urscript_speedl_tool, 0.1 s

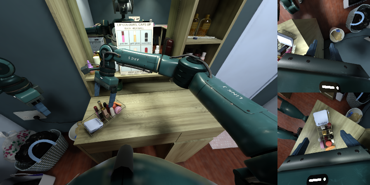R -170 317 315, -26 91 -31, -77 0 64, 105. L -424 330 256, 0 100 0, -91 0 42, 42. Base. Head -7 41. Camera 1212, 0 66 75, 100 0 0

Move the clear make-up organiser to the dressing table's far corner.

speedl(in_tool([0.000, 0.000, 0.000, 0.00, 0.00, 0.00]), a=5) # right
rq_move(0) # right
speedl(in_tool([0.000, 0.000, 0.000, 0.00, 0.00, 0.00]), a=5) # left
rq_move(158) # left
set_base([0.000, 0.000, 0.00])
set_head([0.00, 0.00])
